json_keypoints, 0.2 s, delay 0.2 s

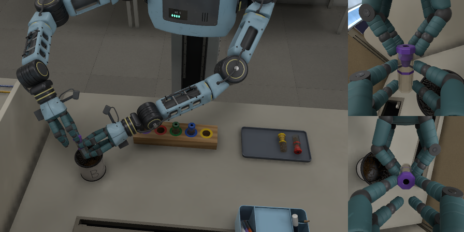R 616 -277 187, 42 53 -74, 69 34 64, 21, tips 18 -18 131, 19 19 131, -19 11 129, -19 -11 129. L 622 -233 158, 58 -79 -22, -70 -34 -63, 17, tips 18 16 129, 19 -17 131, -19 -17 130, -19 16 130. Base. Camera 1200 158 1052, -64 -13 -75, -20 98 0
{"right": {"points": [566.1, -339.9, 275.7, 602.3, -283.4, 174.2, 630.4, -269.7, 199.9], "thumb": [18.5, -18.1, 131.3], "index": [18.6, 18.6, 131.4], "middle": [-18.6, 11.5, 129.4], "ring": [-18.6, -11.5, 129.4]}, "left": {"points": [552.4, -138.7, 184.1, 608.8, -239.3, 146.0, 634.6, -226.9, 169.2], "thumb": [17.9, 16.0, 129.2], "index": [18.6, -17.0, 130.9], "middle": [-18.6, -17.2, 130.4], "ring": [-18.6, 15.9, 129.9]}, "base": [0.0, 0.0, 0.000]}

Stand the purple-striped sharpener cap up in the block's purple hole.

{"right": {"points": [565.2, -341.1, 276.7, 607.4, -281.6, 180.7, 623.5, -273.8, 195.4], "thumb": [18.5, 14.5, 110.3], "index": [18.6, -28.4, 93.6], "middle": [-18.6, -26.4, 98.9], "ring": [-18.6, 26.4, 99.0]}, "left": {"points": [552.5, -138.5, 183.7, 613.9, -236.6, 150.4, 629.2, -229.3, 164.2], "thumb": [18.2, -16.6, 108.6], "index": [18.6, 31.1, 90.8], "middle": [-18.6, 29.9, 92.4], "ring": [-18.6, -29.6, 92.2]}, "base": [-0.2, 0.1, 0.000]}
